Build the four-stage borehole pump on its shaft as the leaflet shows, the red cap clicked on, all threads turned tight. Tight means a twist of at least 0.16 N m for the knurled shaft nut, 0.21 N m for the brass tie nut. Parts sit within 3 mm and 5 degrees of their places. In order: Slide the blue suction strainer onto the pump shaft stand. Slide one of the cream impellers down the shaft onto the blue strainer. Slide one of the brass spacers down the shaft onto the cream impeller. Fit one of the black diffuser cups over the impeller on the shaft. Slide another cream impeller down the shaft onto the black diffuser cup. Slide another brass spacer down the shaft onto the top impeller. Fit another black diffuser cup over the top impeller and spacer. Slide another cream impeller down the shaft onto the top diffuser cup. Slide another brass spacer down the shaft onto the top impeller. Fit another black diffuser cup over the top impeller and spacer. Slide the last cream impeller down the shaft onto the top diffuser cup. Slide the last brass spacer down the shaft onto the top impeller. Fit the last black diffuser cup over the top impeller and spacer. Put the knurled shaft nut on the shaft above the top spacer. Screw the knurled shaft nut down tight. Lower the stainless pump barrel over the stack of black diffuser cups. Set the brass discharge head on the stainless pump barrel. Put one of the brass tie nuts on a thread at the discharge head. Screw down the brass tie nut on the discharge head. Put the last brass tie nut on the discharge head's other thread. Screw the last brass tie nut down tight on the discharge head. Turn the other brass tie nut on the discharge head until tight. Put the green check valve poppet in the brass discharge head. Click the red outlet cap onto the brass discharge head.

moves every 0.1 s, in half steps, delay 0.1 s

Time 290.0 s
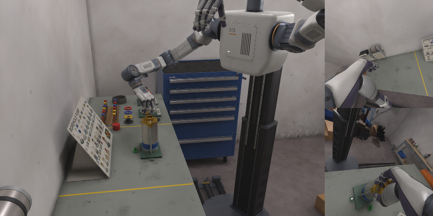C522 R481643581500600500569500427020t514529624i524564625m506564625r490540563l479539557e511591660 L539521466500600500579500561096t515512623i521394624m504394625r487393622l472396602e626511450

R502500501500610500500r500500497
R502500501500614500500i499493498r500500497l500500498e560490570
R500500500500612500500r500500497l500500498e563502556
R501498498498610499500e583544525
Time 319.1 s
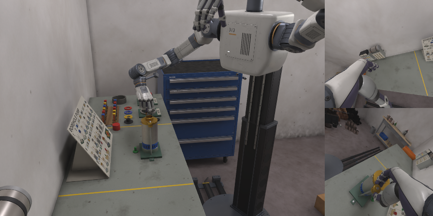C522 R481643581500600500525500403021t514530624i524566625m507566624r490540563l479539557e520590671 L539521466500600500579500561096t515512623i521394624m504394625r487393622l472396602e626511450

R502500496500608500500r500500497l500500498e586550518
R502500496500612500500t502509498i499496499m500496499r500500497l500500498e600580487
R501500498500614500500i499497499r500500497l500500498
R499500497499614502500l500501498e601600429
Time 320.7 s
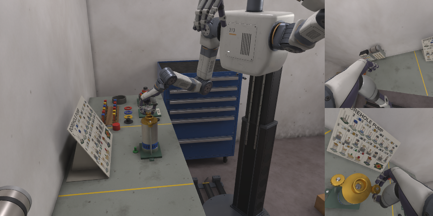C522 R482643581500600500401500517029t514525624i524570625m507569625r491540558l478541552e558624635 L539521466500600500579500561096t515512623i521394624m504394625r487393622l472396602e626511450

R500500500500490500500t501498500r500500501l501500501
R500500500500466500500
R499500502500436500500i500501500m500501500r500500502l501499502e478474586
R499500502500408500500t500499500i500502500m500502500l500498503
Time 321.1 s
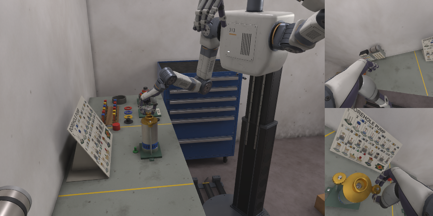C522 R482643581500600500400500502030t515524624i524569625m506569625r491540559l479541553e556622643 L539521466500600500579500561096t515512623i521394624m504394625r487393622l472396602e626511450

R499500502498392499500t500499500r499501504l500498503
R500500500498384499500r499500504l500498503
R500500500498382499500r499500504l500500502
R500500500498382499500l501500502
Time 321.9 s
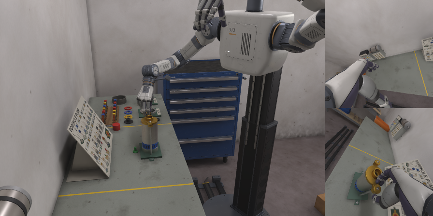C522 R482644581500600501495501400033t515523624i524571625m506571625r490540566l479538559e523591672 L539521466500600500579500561096t515512623i521394624m504394625r487393622l472396602e626511450

R503500499498390499500m500497501
R503500499498408499500t500503500i500501500m500503501
R504502500501436498500t500503500
R502502501503468499500t500504500
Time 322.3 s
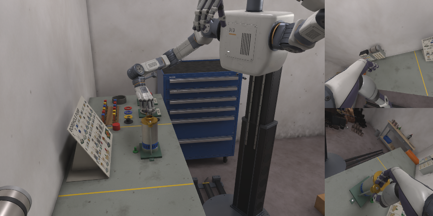C522 R481643581500600499560499420025t515527624i524568625m506566625r490540566l479539559e513591662 L539521466500600500579500561096t515512623i521394624m504394625r487393622l472396602e626511450

R502500501500500500500t500501500m500500501
R500500500500530500500t500505499i500498500m500497500r500500499l500500499
R500502500500560500500t501509497i499495499m500495498r500500497l500500497
R500502500502588501500t501511497m500495498l501500497
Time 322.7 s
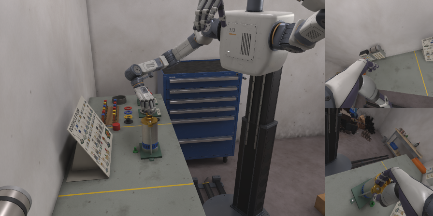C522 R482643581500600499556499417024t515528624i524568625m506566625r490540566l479539559e515591665 L539521466500600500579500561096t515512623i521394624m504394625r487393622l472396602e626511450

R500502500502606501500i500496500r500500497e557494562
R499502497500612500500i500497500r500500497l501501498e572518545
R499502497500614500500m499494498l501500498e591554516
R499502497500616500500r500500497l500500498e601580485
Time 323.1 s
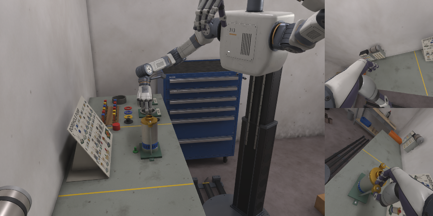C522 R482643581500600500488500401020t515530624i523565625m507566625r490540562l479540555e529594674 L539521466500600500579500561096t515512623i521394624m504394625r487393622l472396602e626511450

R498502499500618500500t501509498r500500497l500500498
R496500498499618502500e603604423
R496502500502618501500r500501497l500501498
R496502500502620501500
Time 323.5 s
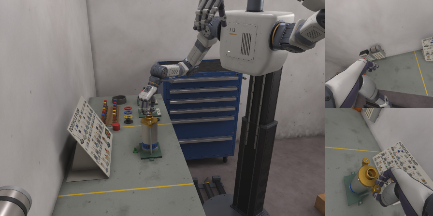C522 R482643581500600499420500440020t516530624i523565625m506566624r490540559l479540553e549613661 L539521466500600500579500561096t515512623i521394624m504394625r487393622l472396602e626511450

R496502500502614501500
R498500499502594501500
R497500501503568499500t500506498m500497499r500501499l500501499
R497502501503534499500t500502500i500499500m500499500r500501500l500501500
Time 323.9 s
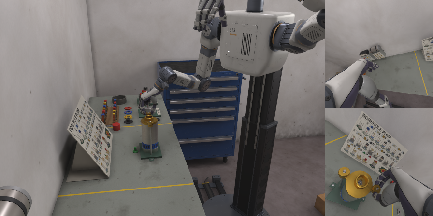C522 R482643581500600499400500508020t516530624i524565625m506565624r490541557l478541552e559624637 L539521466500600500579500561096t515512623i521394624m504394625r487393622l472396602e626511450

Rt500499500i500502500m500502500r500500501l500500501
Rt501497500i500504500m500504500r500499501l500499501
Rt501497500i500505500m500505500
Ri500503500m500503500
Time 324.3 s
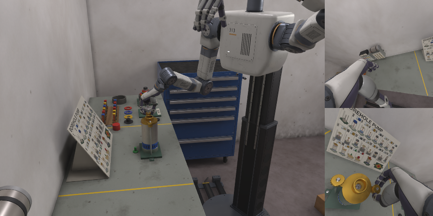C522 R482644581500600499401500517026t516526624i524568625m506568624r490541558l478541552e559625635 L539521466500600500579500561096t515512623i521394624m504394625r487393622l472396602e626511450

hold
Rt499498500i500501500m500501500r500500503l501499502
Rt499498500m500501501r500500504l501498503
R500498500500492500500t499498500l501499505
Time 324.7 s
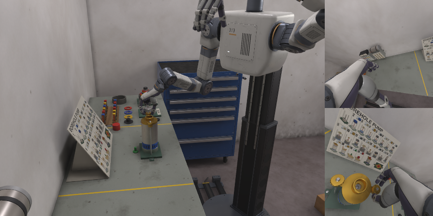C522 R482644581500600500401500517031t516524624i524570625m506570624r490540559l478540553e559625635 L539521466500600500579500561096t515512623i521394624m504394625r487393622l472396602e626511450

R500500500500468500500r500500502
R500500500500438500500r500500502l500500503e479474582
R499502502500406500500t500499500r500500502
R499500502500384500500r500500502l500500502
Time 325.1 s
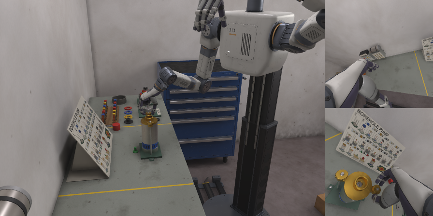C522 R482644581500600500401500488033t515523624i524571625m506571625r490540563l479539558e554620649 L539521466500600500579500561096t515512623i521394624m504394625r487393622l472396602e626511450

R501500503498376499500r500500502
R500498500498376499500r500500502
R500500500498380499500
R498498499498384499500e397404544
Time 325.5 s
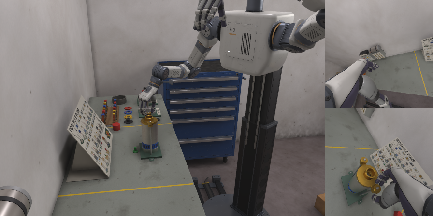C522 R482644581500600501444501417033t515522624i524571625m506571625r490540565l479539559e535600672 L539521466500600500579500561096t515512623i521394624m504394625r487393622l472396602e626511450

R498498499496386498500
R498498499496386498500t500503500i500497500m501496500
R497500501498380499500t500505500i500496500m501495500
R502502501499378497500i500496500m501496500
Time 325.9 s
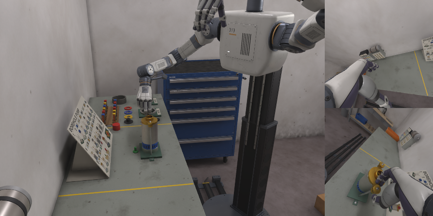C522 R481643581499600500519500402029t515524624i524569625m506567625r490540566l479539560e518590669 L539521466500600500579500561096t515512623i521394624m504394625r487393622l472396602e626511450

R503502497501390498500t500504500i500496500m500501500
R505502498501412498500t500504500i500501500m500502500
R502500501500448500500t500504500i500502500
R499498502500482500500t500502500i500499500m500498500
